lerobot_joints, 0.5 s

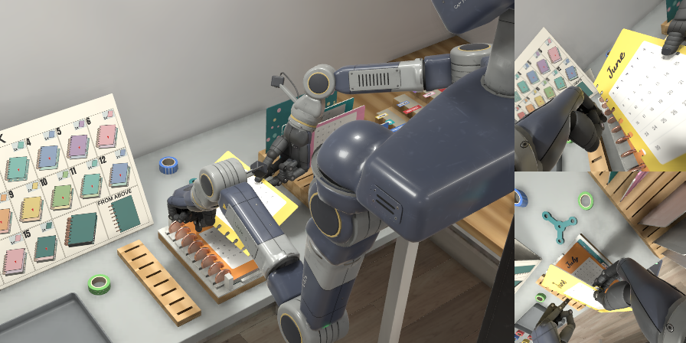R joints 23 70 -94 64 98 -61 119, 537 21 962, -9 91 -41, 5 -41 -91, 0, tips 14 41 123, 24 52 125, 6 53 125, -10 43 56, -22 42 51. L joints 0 15 -3 91 -1 -68 3, 536 177 907, 0 0 -100, -100 1 0, 0, tips 21 -44 80, 18 -47 124, 6 -44 75, -10 -40 66, -22 -38 60. Torso joints 692. Base. Camera -526 851 2049, 62 -48 -62, -59 -81 3
{"right_j1.pos": 23.1, "right_j2.pos": 69.7, "right_j3.pos": -93.9, "right_j4.pos": 64.3, "right_j5.pos": 97.9, "right_j6.pos": -61.4, "right_j7.pos": 118.8, "right_grip.pos": 0, "right_thumb_x.pos": 14.1, "right_thumb_y.pos": 40.6, "right_thumb_z.pos": 123.5, "right_index_x.pos": 24.1, "right_index_y.pos": 51.6, "right_index_z.pos": 125.0, "right_middle_x.pos": 5.5, "right_middle_y.pos": 53.1, "right_middle_z.pos": 124.7, "right_ring_x.pos": -10.3, "right_ring_y.pos": 43.1, "right_ring_z.pos": 55.7, "right_little_x.pos": -21.9, "right_little_y.pos": 41.7, "right_little_z.pos": 50.8, "left_j1.pos": -0.4, "left_j2.pos": 14.7, "left_j3.pos": -2.9, "left_j4.pos": 90.6, "left_j5.pos": -1.0, "left_j6.pos": -68.2, "left_j7.pos": 2.8, "left_grip.pos": 0, "left_thumb_x.pos": 20.9, "left_thumb_y.pos": -44.0, "left_thumb_z.pos": 80.2, "left_index_x.pos": 17.7, "left_index_y.pos": -47.4, "left_index_z.pos": 124.5, "left_middle_x.pos": 6.1, "left_middle_y.pos": -43.8, "left_middle_z.pos": 74.5, "left_ring_x.pos": -10.1, "left_ring_y.pos": -40.4, "left_ring_z.pos": 66.3, "left_little_x.pos": -22.2, "left_little_y.pos": -38.5, "left_little_z.pos": 59.9, "t1.pos": 692.0, "forward.pos": 0.0, "left.pos": 0.0, "turn_left.pos": 0.0}

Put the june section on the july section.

{"right_j1.pos": 24.2, "right_j2.pos": 62.9, "right_j3.pos": -94.4, "right_j4.pos": 63.3, "right_j5.pos": 96.1, "right_j6.pos": -54.2, "right_j7.pos": 120.8, "right_grip.pos": 0, "right_thumb_x.pos": 15.3, "right_thumb_y.pos": 57.8, "right_thumb_z.pos": 116.4, "right_index_x.pos": 21.7, "right_index_y.pos": 43.3, "right_index_z.pos": 121.4, "right_middle_x.pos": 5.4, "right_middle_y.pos": 46.3, "right_middle_z.pos": 120.7, "right_ring_x.pos": -10.6, "right_ring_y.pos": 43.4, "right_ring_z.pos": 55.6, "right_little_x.pos": -21.4, "right_little_y.pos": 41.7, "right_little_z.pos": 50.7, "left_j1.pos": -0.4, "left_j2.pos": 14.7, "left_j3.pos": -2.9, "left_j4.pos": 90.6, "left_j5.pos": -1.0, "left_j6.pos": -68.3, "left_j7.pos": 2.8, "left_grip.pos": 0, "left_thumb_x.pos": 20.9, "left_thumb_y.pos": -44.1, "left_thumb_z.pos": 79.9, "left_index_x.pos": 17.5, "left_index_y.pos": -47.8, "left_index_z.pos": 124.5, "left_middle_x.pos": 6.1, "left_middle_y.pos": -43.6, "left_middle_z.pos": 74.8, "left_ring_x.pos": -10.3, "left_ring_y.pos": -40.7, "left_ring_z.pos": 66.4, "left_little_x.pos": -21.8, "left_little_y.pos": -39.3, "left_little_z.pos": 59.7, "t1.pos": 691.9, "forward.pos": 0.1, "left.pos": 0.1, "turn_left.pos": 0.0}
